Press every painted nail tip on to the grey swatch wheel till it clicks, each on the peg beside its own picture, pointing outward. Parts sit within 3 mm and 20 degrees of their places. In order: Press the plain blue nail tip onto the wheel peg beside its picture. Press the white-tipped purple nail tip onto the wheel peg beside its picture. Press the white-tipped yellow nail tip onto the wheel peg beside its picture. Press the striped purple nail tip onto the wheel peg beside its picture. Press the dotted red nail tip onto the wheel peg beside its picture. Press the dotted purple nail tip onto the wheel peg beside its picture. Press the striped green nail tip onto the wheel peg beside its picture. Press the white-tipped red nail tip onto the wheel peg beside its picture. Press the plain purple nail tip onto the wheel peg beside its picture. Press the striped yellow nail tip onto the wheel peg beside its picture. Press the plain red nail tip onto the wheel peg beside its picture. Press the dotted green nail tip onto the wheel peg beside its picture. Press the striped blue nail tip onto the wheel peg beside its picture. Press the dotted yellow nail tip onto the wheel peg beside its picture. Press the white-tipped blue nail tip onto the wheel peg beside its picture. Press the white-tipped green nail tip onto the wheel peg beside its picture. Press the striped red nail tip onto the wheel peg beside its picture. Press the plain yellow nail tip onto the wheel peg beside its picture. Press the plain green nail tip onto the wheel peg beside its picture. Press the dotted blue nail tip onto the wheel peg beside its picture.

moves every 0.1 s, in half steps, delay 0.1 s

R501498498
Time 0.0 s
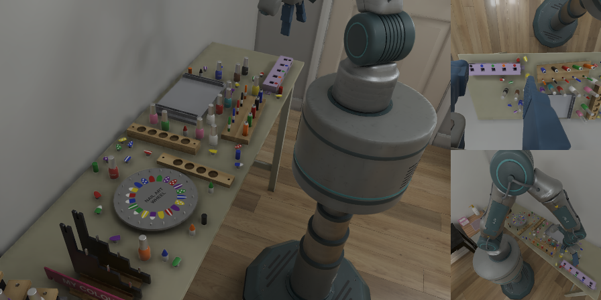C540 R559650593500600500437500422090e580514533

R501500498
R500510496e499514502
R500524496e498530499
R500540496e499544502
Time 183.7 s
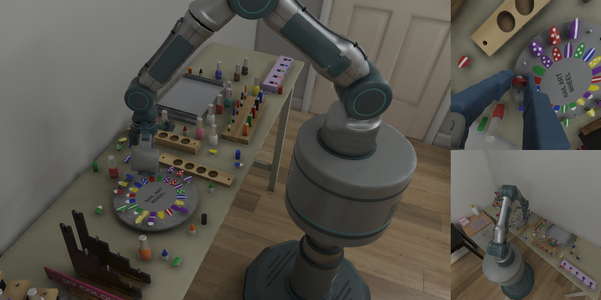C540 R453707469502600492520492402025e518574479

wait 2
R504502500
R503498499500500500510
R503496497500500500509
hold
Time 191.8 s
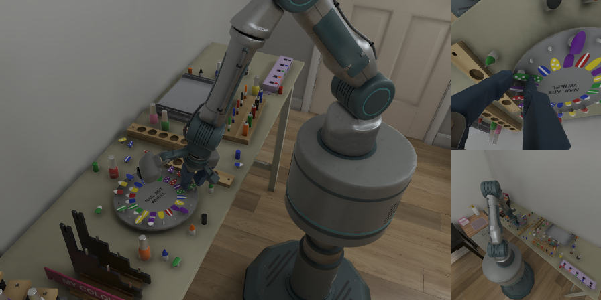C540 R481707457478595524412492453025e535561458

hold
hold
hold
hold
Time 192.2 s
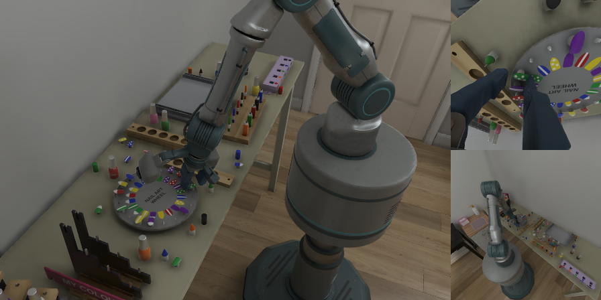C540 R481707457478595524412492453034e535561458

hold
R501492498
R499486497
R499478497
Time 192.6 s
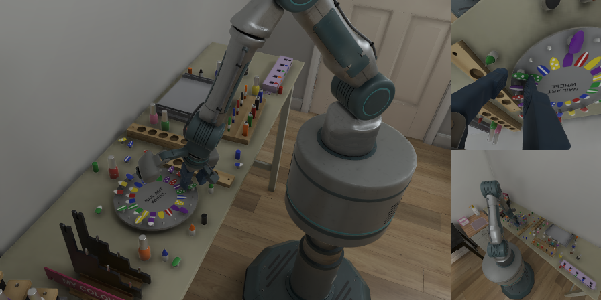C540 R481706457479595524412492453034e535561458

R497474503498498499500
R475472515496488494500
R448476531494476489500
R426484545491466485500
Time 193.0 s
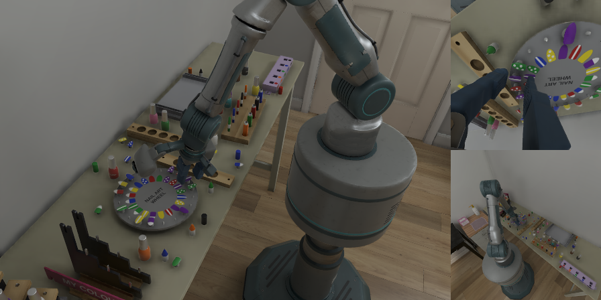C540 R477701458480596521414493449034e537559461

R415492551490460484500
R410496553490458484500
R407502554489456486500
R406508556486454487500
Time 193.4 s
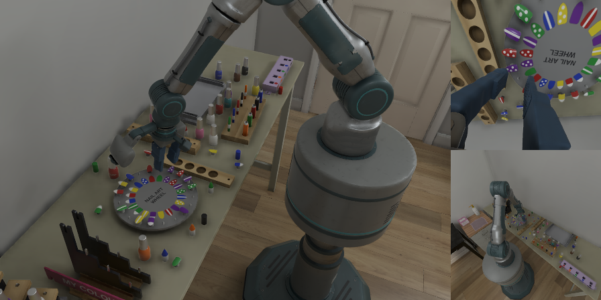C540 R459700469487599510431498428034e529563471

R408516557485454489500
R411524554487456490500
R417532552486458492500
R435532541489468495500
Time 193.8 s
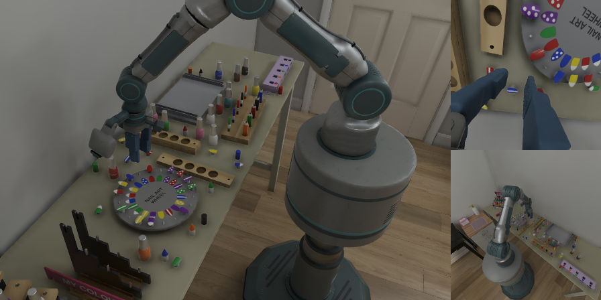C540 R439705480495600497457495410034e517575482

R458526529492478498500
R482512511496488500500
R496502505
hold
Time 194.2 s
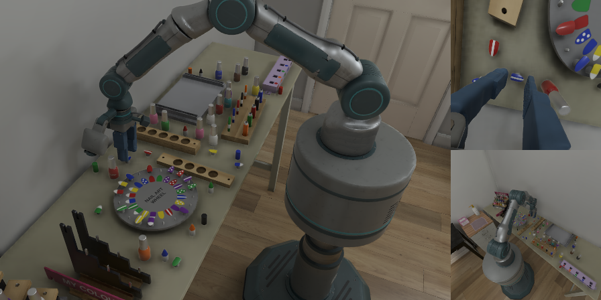C540 R431710485498600491470491405034e509587488

hold
R500514500501504503500
R500528500
R502528501500504500500
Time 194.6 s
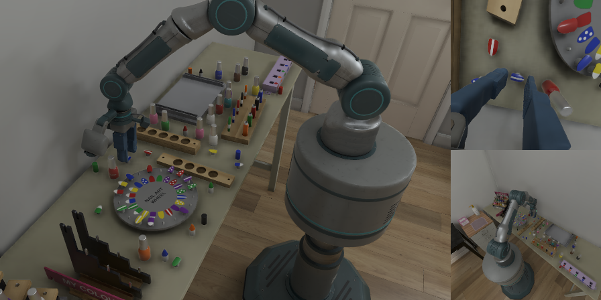C540 R431712486497600492468491406034e508588488

R501512503500502500500
hold
R504498502
R504496500500500500466
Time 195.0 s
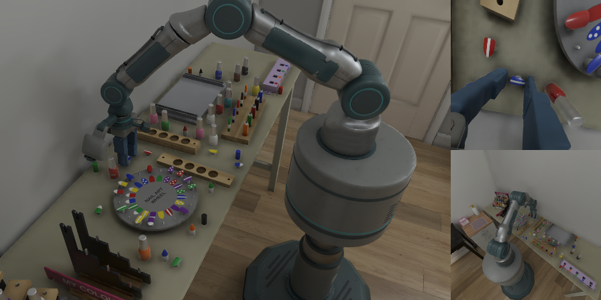C540 R431715486497600492467491406034e507590488

hold
hold
hold
hold
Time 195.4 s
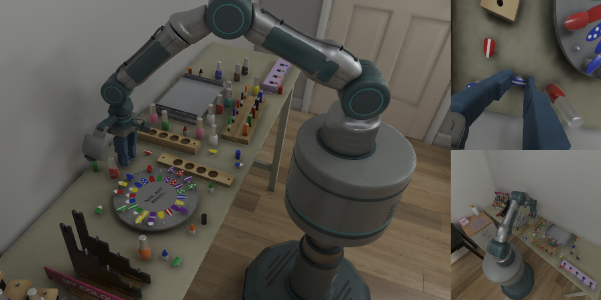C540 R431715486497600492467491406025e507590488

hold
R527472484502478501500
R553448465504456502500
R576434449504436502500
R588442441503424499500
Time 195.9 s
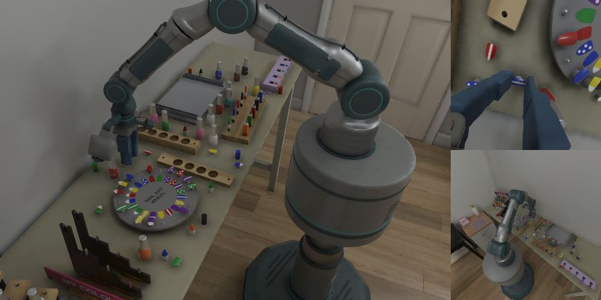C540 R436710483497600493481492402025e511584486

R595456438503416499500
R600472436503412497500
R604486436502410496500
R606494436502408496500
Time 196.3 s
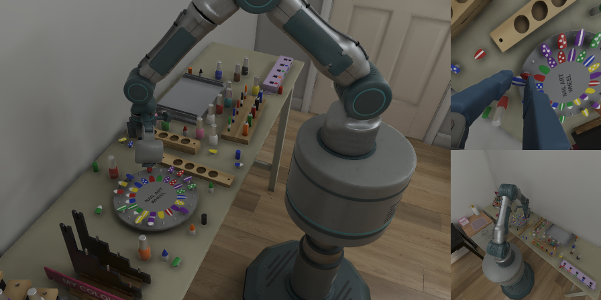C540 R454701470500600495538495408025e522570479

R603498437500408496500
R603498439500408496500
R599500442499410493500
R593502446498414495500
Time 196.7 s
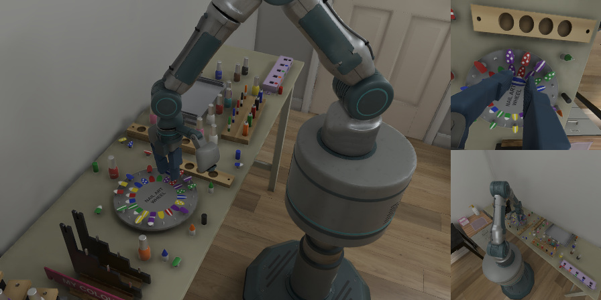C540 R475701457504600498586495450025e530562471

R570508457498434495500
R546510471497456497500
R524506487497478497500
hold
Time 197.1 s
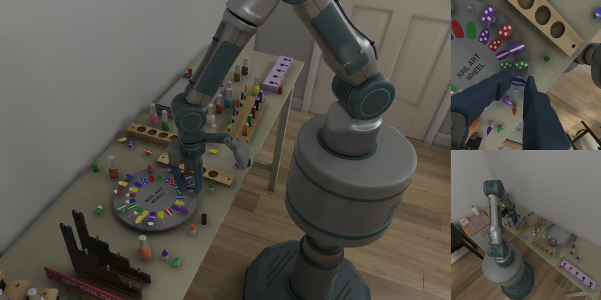C540 R489703448508600500600492496025e535559464

R502498501
hold
hold
hold
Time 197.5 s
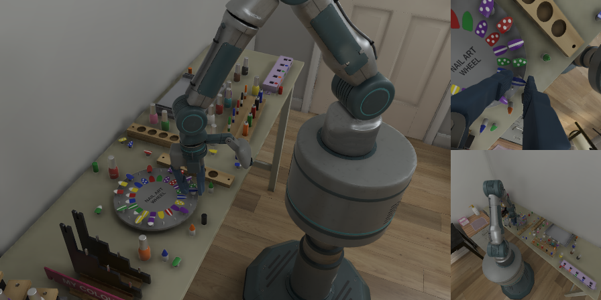C540 R490703448509600500600491500025e535559464

R503504499500502500500
R503512499
R503514499500502500500
R502510501
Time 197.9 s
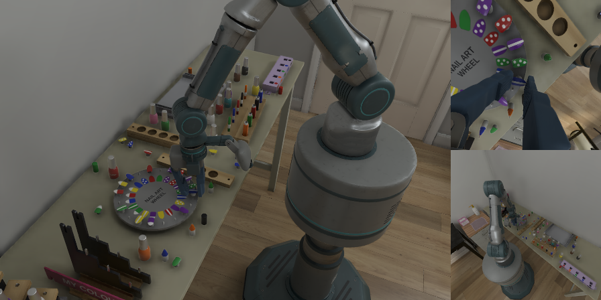C540 R490705447509600500600491499025e534560464

R504508502
R504510502
R504512500
R506512501
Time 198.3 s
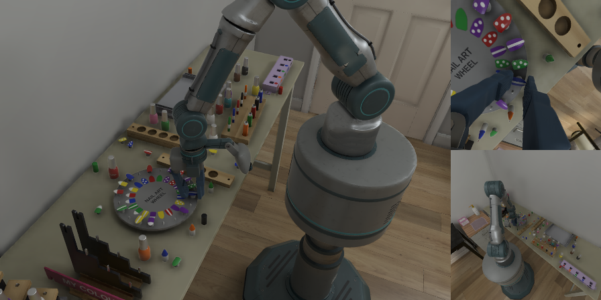C540 R490707448508600499600492499025e533562463

R506510501
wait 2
R504502500
R504498500501500498510
R504498500500500500509
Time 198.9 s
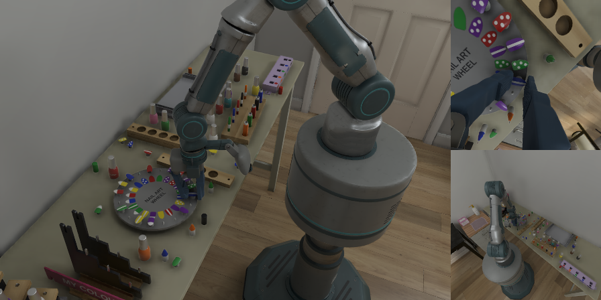C540 R490708448508600500600492498025e532562463

R504498500500500500500
hold
hold
hold
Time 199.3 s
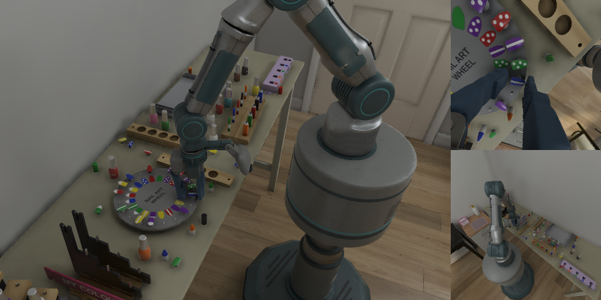C540 R490708447509600500600491498034e532562463

R504492502
R506486501
R506480501
R501476503
R481472522504494502500
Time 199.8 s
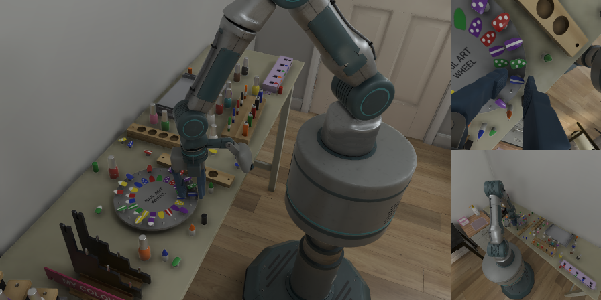C540 R491706448509600500600491498034e534561464

R459470545509488504500
R441472567513484506500
R429478578515480505500
R424482584517478506500
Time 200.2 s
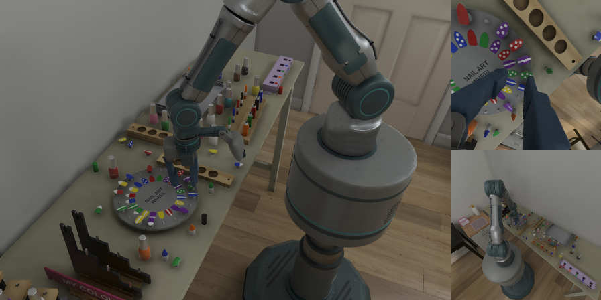C540 R483700455506600505600494505034e534559467

R423484586519478507500
R423486586520478505500
R424490584520478505500
R422498583520478505500
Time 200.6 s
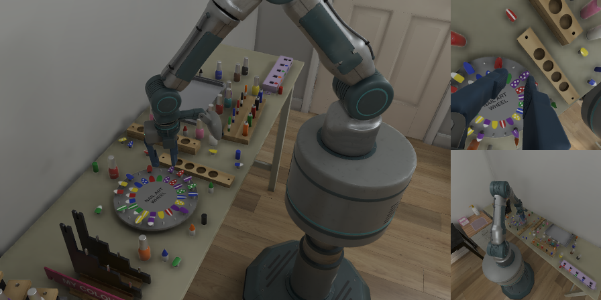C540 R467697473502598517598495520034e529563473

R421504585520478505500
R421510585519478502500
R424516584520480500500
R425520582522480501500
